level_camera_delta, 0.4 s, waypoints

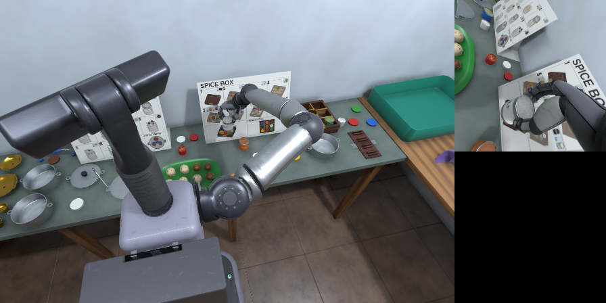R -14 737 765, 0 100 0, -79 0 62, 39, tips 13 13 104, 20 65 105, 5 64 105, -8 36 47. Base. Camera 916, -2 78 62, 100 2 0

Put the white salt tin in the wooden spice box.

R501500500500500500485t501514498i499492499m500493498r500500500 B509404500
